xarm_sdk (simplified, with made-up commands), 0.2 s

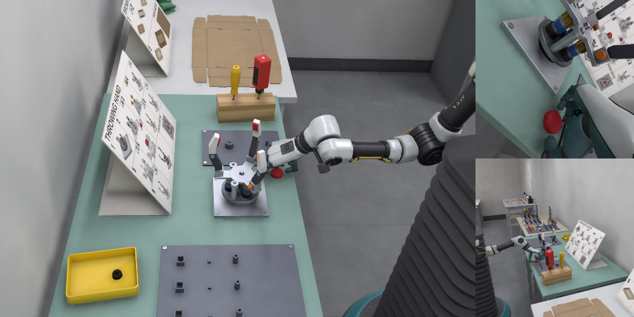R 476 -364 3, -3 -31 -95, 99 -10 0, 31, tips 16 15 107, 16 78 108, 6 44 74, -10 40 66, -22 39 60. Base. Camera 917 653 1013, -22 -72 -66, -97 25 6
arm.set_servo_cartesian([476.3, -363.9, 3.3, -179.9, 17.9, 84.2])
arm.set_gripper_position(270)
arm.move_thumb(16.0, 15.5, 107.0)
arm.move_index(16.0, 78.2, 107.9)
arm.move_middle(5.8, 43.8, 74.1)
arm.move_ring(-9.9, 40.2, 66.5)
arm.move_little(-21.6, 39.1, 60.0)
base.move(0.0, 0.0, 0.0)

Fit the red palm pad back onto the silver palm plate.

arm.set_servo_cartesian([476.1, -364.1, -0.3, -180.0, 17.9, 84.2])
arm.set_gripper_position(273)
arm.move_thumb(15.9, 15.3, 106.8)
arm.move_index(15.2, 78.2, 107.6)
arm.move_middle(5.8, 43.8, 74.2)
arm.move_ring(-10.0, 40.1, 66.9)
arm.move_little(-21.4, 39.1, 60.1)
base.move(0.0, -0.1, 0.0)
